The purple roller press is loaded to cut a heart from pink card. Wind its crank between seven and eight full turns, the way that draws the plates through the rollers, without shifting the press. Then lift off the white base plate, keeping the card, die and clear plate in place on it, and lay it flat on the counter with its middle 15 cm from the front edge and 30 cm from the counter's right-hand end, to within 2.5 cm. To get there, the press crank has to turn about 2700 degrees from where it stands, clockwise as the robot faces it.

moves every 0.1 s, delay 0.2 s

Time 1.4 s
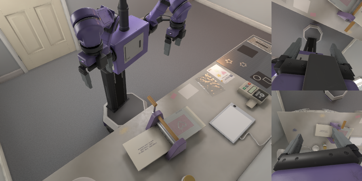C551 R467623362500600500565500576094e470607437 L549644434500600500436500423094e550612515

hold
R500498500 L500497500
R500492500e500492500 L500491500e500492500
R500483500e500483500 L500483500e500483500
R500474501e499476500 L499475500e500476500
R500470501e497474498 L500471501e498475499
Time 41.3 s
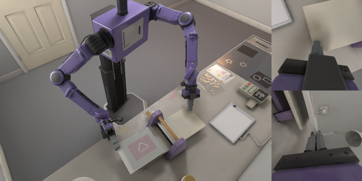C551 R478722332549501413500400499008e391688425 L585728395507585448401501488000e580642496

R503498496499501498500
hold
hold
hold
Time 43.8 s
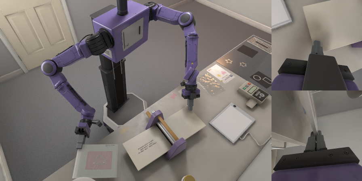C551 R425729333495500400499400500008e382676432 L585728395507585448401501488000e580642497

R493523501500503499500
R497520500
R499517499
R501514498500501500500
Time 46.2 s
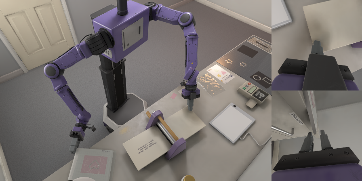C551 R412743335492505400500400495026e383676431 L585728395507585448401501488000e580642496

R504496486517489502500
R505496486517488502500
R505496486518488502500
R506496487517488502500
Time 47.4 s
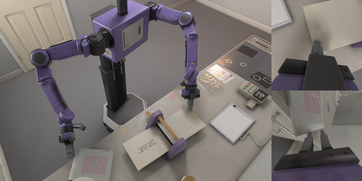C551 R416738325521546414511411455026e381651422 L585728395507585448401501488000e580642496

R522502490
R522502490
R522502490
R522502490
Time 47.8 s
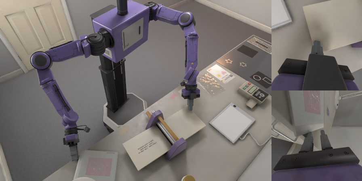C551 R423738323520546414511411455026e383651417 L585728395507585448401501488000e580642496

R520502490
R516502492
R512502493
R508502495
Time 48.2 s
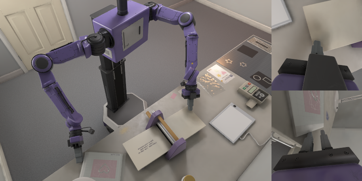C551 R429738320521546414511411455026e386651412 L585728395507585448401501488000e580642496

R506502496
hold
hold
hold
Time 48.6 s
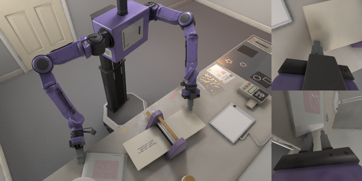C551 R431738320520546414511411455026e386651411 L585728395507585448401501488000e580642496

R501502498 L500519500
R498501499 L500515500
R493498501 L500506500
R488494503 L500495500
R483487506 L501482502
R481479508 L501467506500500500540e506480511
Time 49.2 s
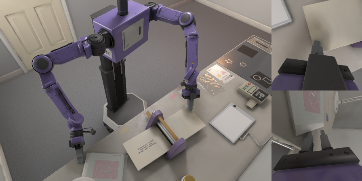C551 R429738320520546414511411455026e384651414 L585728395506586450401500488000e580641497

R481470509 L501459514500500500540
R482463508500500500540 L502458521500500500540
R484459506500500500540 L504458528500500500540
R486459505500500500540 L505459533
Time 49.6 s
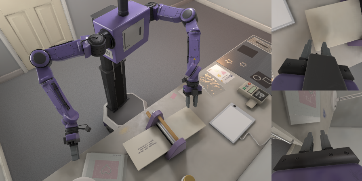C551 R422730323520547414511412455026e380645424 L585717398506586450401500488054e583632502

R488461505500500500519 L504461534e510472538
R489466505 L503465531e508479535
R492474504 L502474523e505485527
R494483502 L502483515
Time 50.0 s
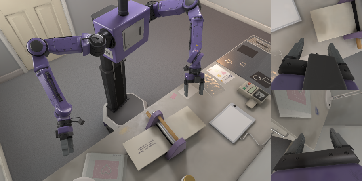C551 R417715325520547414511412454080e378635432 L587702409507586450401500488080e587620515

R497492500 L501492507
hold
hold
L500501501
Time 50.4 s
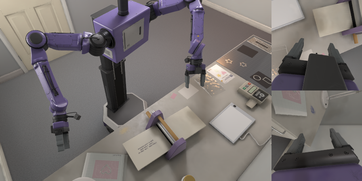C551 R415709326520547414511412454080e378632435 L588696415506586450401500488080e587617520

hold
hold
hold
hold
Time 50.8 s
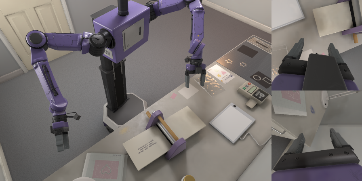C551 R415709325520547414511412454080e378633435 L588696415506586450401500488080e587617520

R499499502
R498499503
R498499503
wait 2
R500500500
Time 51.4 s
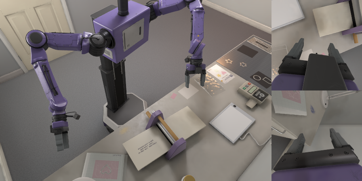C551 R415708326520547414511412454080e378632436 L588696415506586450401500488080e587617520

hold
hold
hold
hold
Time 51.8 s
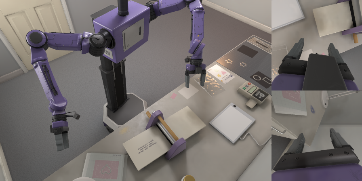C551 R415708326520547414511412454080e378632436 L588696415506586450401500488080e587617520

hold
hold
hold
hold
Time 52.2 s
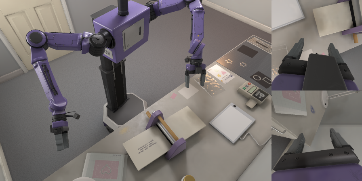C551 R415708326520547414511412454080e378632436 L588696415506586450401500488080e587617520

done
